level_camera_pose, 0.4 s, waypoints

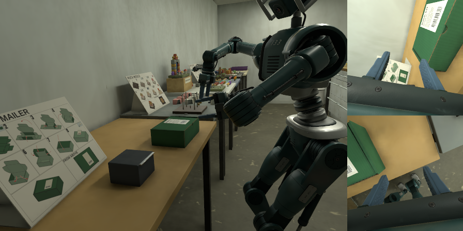R 157 214 1298, -15 98 9, 52 0 86, 70. L 101 226 1019, -92 17 34, 16 98 -6, 60. Base. Camera 393, -1 24 97, 100 6 0
R539554575485598509552500586070 L525556505408517534516598494060 B500500500

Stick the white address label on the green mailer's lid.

done
